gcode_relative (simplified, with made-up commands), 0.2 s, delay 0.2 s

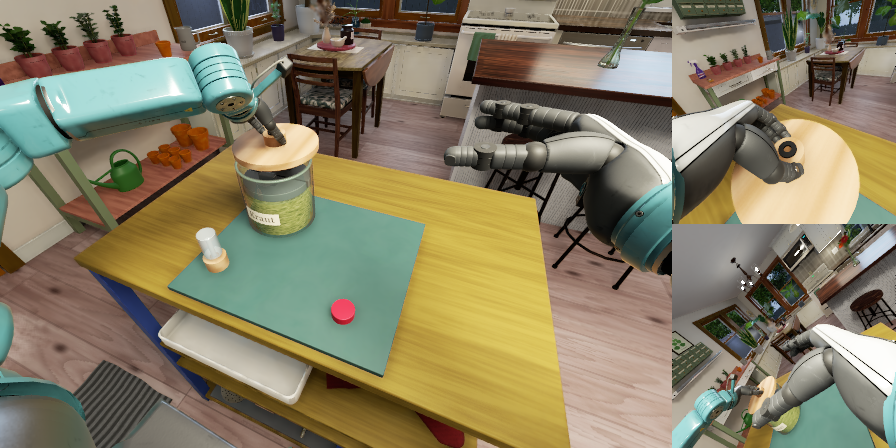R 401 27 406, 14 99 -7, 99 -15 -3, 96, tips 15 -12 123, 21 106 124, 4 106 125. L 583 403 251, 49 -21 -85, -46 -89 -5, 38, tips 15 -18 124, 21 -71 125, 4 -70 125. Camera 105 36 531, 67 31 -68, 42 -91 0

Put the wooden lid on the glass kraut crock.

T2 G91 G1 X0.2 Y1.6 Z-3.4 A0.0 B0.2 C0.4 S23.7
